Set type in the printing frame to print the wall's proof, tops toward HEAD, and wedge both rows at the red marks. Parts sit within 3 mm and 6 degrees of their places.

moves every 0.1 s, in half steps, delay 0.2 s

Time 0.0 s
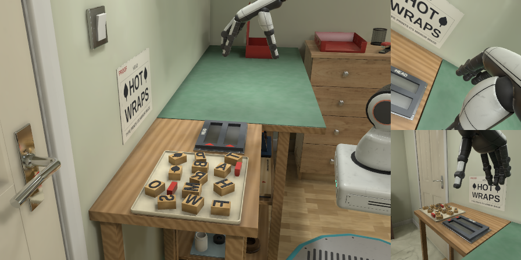C523 R545567568500600500405500530136t521485675i530648677m506649678r482650673l460647646e659510499

hold
Ri499500500m500498500
Ri497500500m500473498r500485502l500497502
Ri494500500m501437479r501441491l502469509
Ri493500499m502425446r502417458l509424494
Rm503449440r503434425l510416453
Rm502480460r502472437l506450436
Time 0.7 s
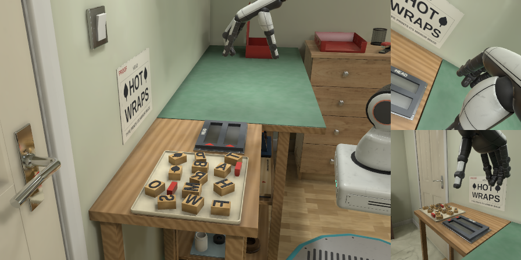C523 R545567568500600500405500530116t521484675i525648677m506596664r483603669l462623654e659510499

Rm501496486l501488454
R500500500m500499491r501500493l500502481
Rr500500497
Rl501501496 B500505500
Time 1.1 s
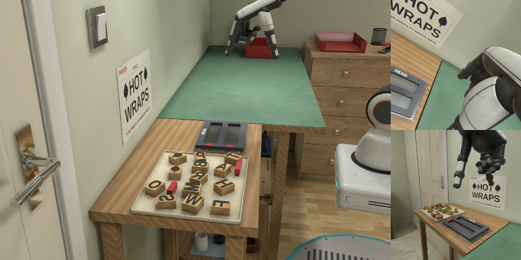C523 R545567568500600500405500530097t521484675i522643678m509562611r485557596l469554590e659510499

B501518500
B502534500
B503546500
B503549500
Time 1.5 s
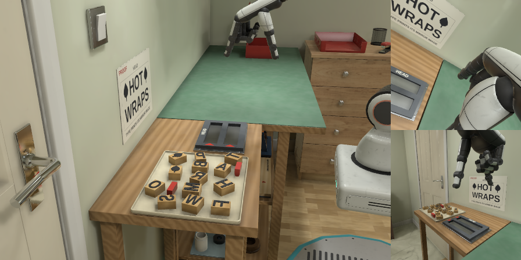C523 R543567564499600499405500530097t521484675i522643678m509562606r486557593l470555585e656510492

B502545500
B501534500
B501518500
hold
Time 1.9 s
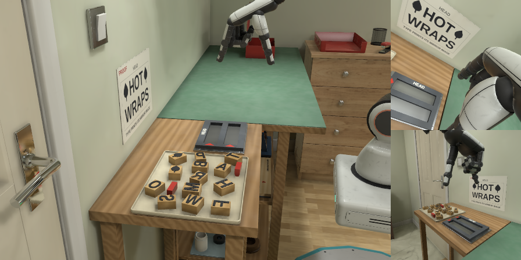C523 R536567544500600500405500530097t521484675i522643678m509562606r486557593l470555585e650510474

hold
hold
hold
hold
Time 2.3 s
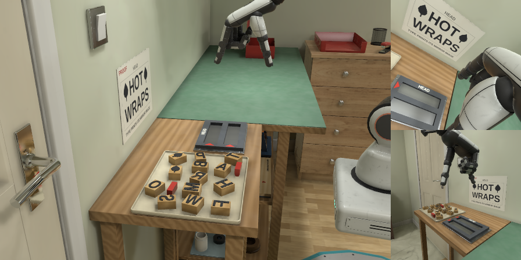C523 R535567542500600500405500530097t521484675i522643678m509562606r486557593l470555585e649510473

hold
R494512493500510500500t500501500i500501500
R487526484500520500500t500506501i500495500
R480528475500530500500t500511501i500490500
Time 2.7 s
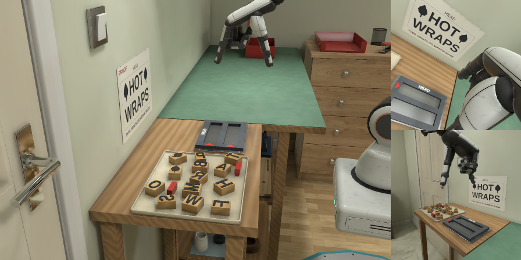C523 R535568542500600500405500531097t521484675i522643678m509562606r486557593l470555585e650510473

R474522468499538502500t500515501i500488500
R471518465499540502500t500513501i500489500
R471518465499542502500t500512500i500488500
R469518464499544502500t500511500i500489500
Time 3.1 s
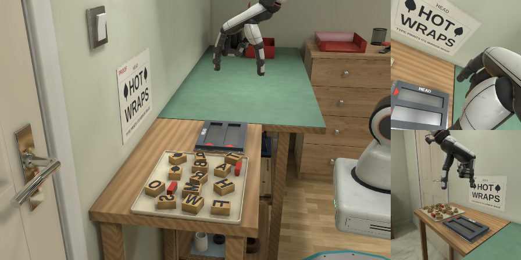C523 R530573536499600499415500553076t522499677i522631678m509562606r486557593l470555585e653510476

R469518464499544502500t500510500i500489500
R467518464499546502500t500510500i500489500
R463520458499552502500t500510500i500488500
R458524454499556502500t500510500i500488500
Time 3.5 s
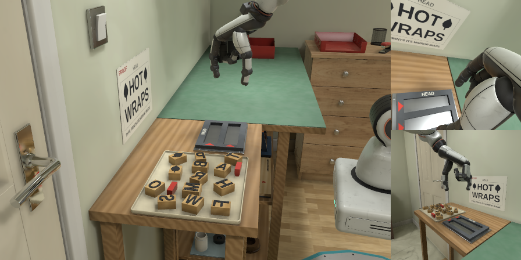C523 R523577528498600499438500578055t522513677i522616678m509562606r486557593l470555585e649509483

R454528448497564501500t500510500i500495500
R448530439497572501500t500510500i500496500
R445534436499576502500t500503499i500492499m500500499l500500499
R447534437497574501500i500499500m500501500l501500500
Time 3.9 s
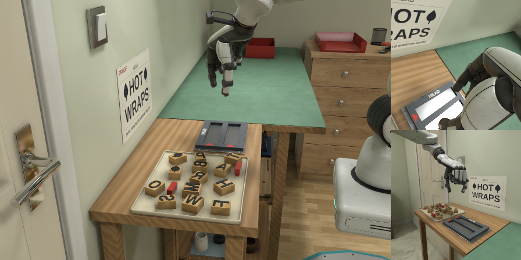C523 R514582517494600499479499598036t522526677i522604678m509562605r486557593l470555585e628507486

R448534439497572501500t500502500i500498500m500500501
R450534440497572501500t501512499i501491498m500500498r500501498l501501498
R451534443497570501500t500503501i499501500m500500501r500500501l500501500
R452532445497566501500m500500501r500500501l500500501
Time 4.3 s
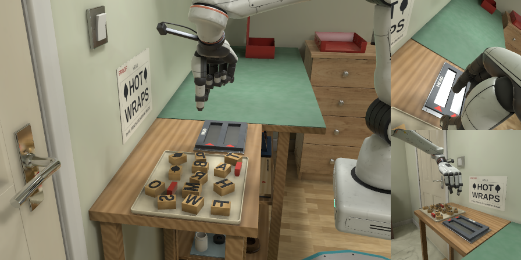C523 R502589504493600504535499594030t522530676i522600678m509562605r486557593l470555585e598514482

R460534453497556501500
R474536467497540501500
R486528482496522500500
R496512494496508500500
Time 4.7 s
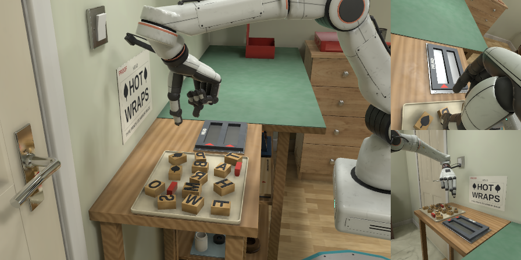C523 R492596493494599508573499568029t522532677i521602678m509562606r486557594l470556585e576527477

hold
hold
hold
hold
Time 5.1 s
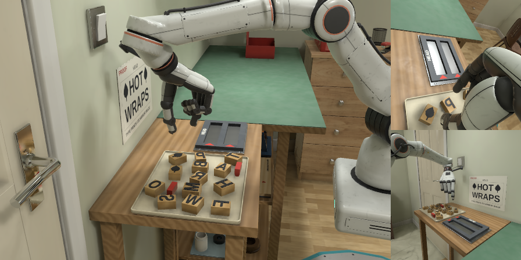C523 R491599491494600507577500563029t522531677i521602678m509562606r486557594l470556585e574528477

hold
R503498503
hold
R504496501
hold
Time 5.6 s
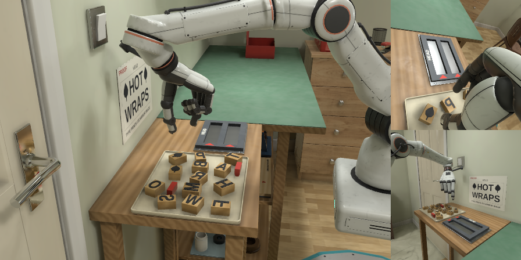C523 R491599491494600507577500564029t522531677i521602678m509562606r486557594l470556585e575528477

hold
R502500501
R502506501e497508501
R504514501e497518501
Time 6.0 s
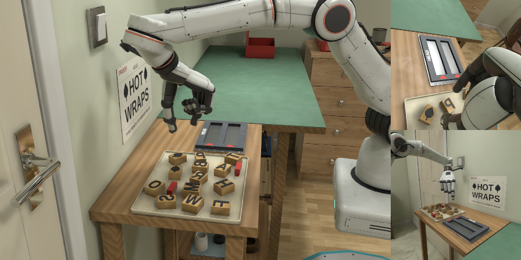C523 R491599491494600507577500564029t522531677i521602678m509562606r486557594l470556585e575528477

R503518503e498522499
hold
R502500501
hold
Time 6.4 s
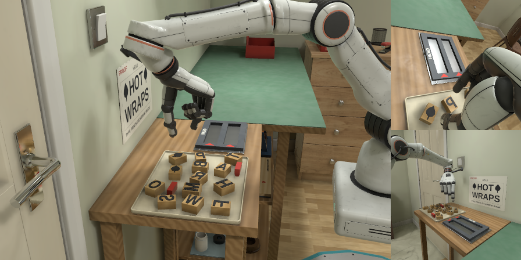C523 R491602491494600507577500564029t522531677i521602678m509562606r486557594l470556585e575532477

hold
hold
R493524506500502500500
R483550511500504500500
R478564513499506497500
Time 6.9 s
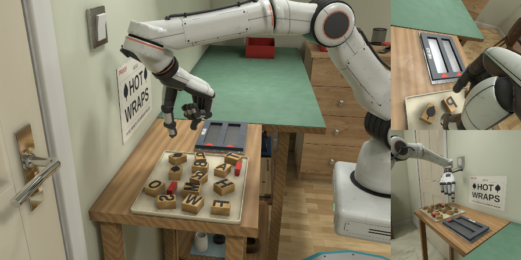C523 R491602491494600507577500564029t522531677i521602678m509562606r486557594l470556585e574532477

R480556512
R491534507499502502500
R499508502
hold
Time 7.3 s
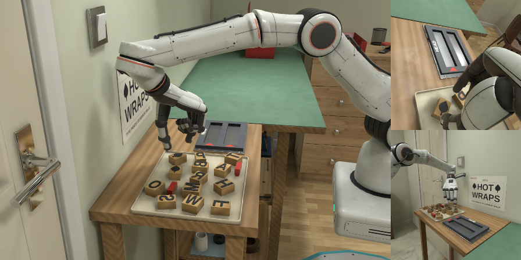C523 R487615494496600507579499561029t522531677i521602678m509562606r486557594l470556585e568538478

hold
R502506501
R502514501
R502522501
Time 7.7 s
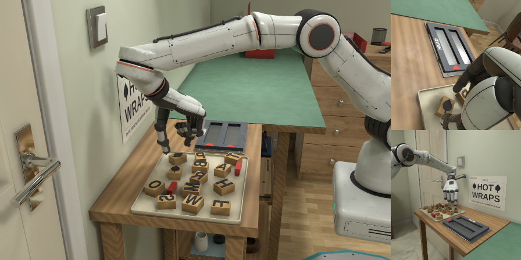C523 R486616494495600507579500561029t522531677i521602678m509562606r486557594l470556585e568538478

R502522501
R502520501
R504516501
R504512501
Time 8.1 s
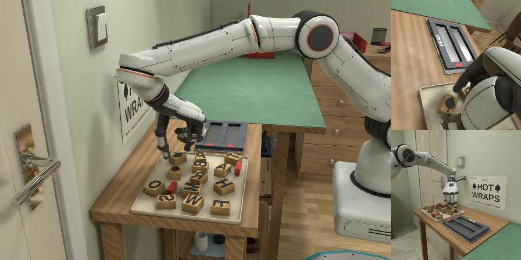C523 R486621494495600507579500561029t522531677i521602678m509562606r486557594l470556585e567539478

R502506501
hold
hold
Rt500505500i500497500
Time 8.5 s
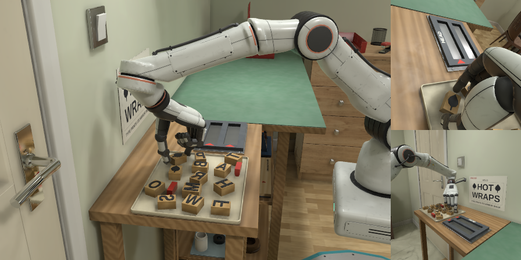C523 R486623493495600507579500561029t522531677i521602678m509562606r486557594l470556585e567539478

Rt500507500i500495500
Rt500507500i500494500
Rt500505500i500494500
Rt500502499i500498499
